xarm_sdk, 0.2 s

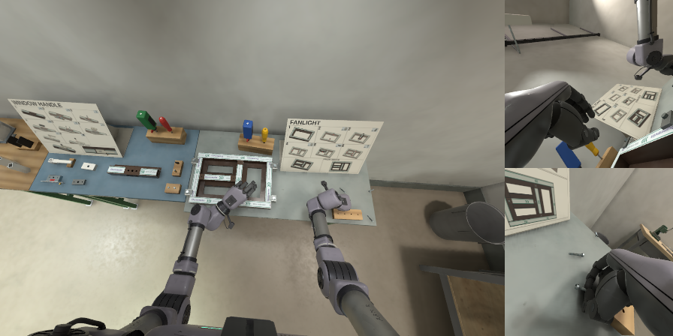R 428 -401 -2, 0 0 -100, 17 -99 0, 0, tips 15 38 108, 21 50 110, 5 43 71, -11 40 62, -27 37 56. L 434 25 154, 75 -48 -46, -19 51 -84, 18, tips 15 -31 124, 22 -64 125, 5 -64 125, -11 -40 66, -27 -37 60. Base. Camera 216 4 944, 36 3 -93, 8 -100 0
right.set_servo_cartesian([427.8, -401.2, -1.9, -180.0, 0.1, 9.8])
right.set_gripper_position(0)
right.move_thumb(15.1, 38.4, 108.1)
right.move_index(21.1, 50.3, 109.9)
right.move_middle(5.0, 43.4, 70.5)
right.move_ring(-11.4, 40.2, 62.3)
right.move_little(-27.1, 37.5, 56.2)
left.set_servo_cartesian([433.8, 25.0, 154.2, -118.8, 16.9, -131.9])
left.set_gripper_position(159)
left.move_thumb(15.4, -30.6, 124.1)
left.move_index(21.9, -63.6, 124.9)
left.move_middle(5.0, -63.5, 125.2)
left.move_ring(-11.3, -40.0, 65.9)
left.move_little(-27.0, -37.5, 59.6)
base.move(0.0, 0.0, 0.0)

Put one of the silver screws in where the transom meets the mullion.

right.set_servo_cartesian([427.8, -401.2, 6.1, -180.0, 0.1, 9.8])
right.move_thumb(16.1, 42.2, 106.3)
right.move_index(21.2, 45.9, 107.5)
right.move_middle(5.0, 43.4, 67.5)
right.move_ring(-11.4, 40.2, 59.3)
right.move_little(-27.1, 37.5, 54.2)
left.set_servo_cartesian([433.7, 25.1, 154.3, -118.8, 16.9, -131.9])
left.set_gripper_position(161)
left.move_thumb(15.4, -30.3, 124.2)
left.move_index(21.6, -63.8, 125.0)
left.move_middle(5.0, -64.0, 124.6)
left.move_ring(-11.3, -40.0, 66.6)
left.move_little(-27.0, -37.5, 58.9)
base.move(-0.2, -0.1, 0.0)
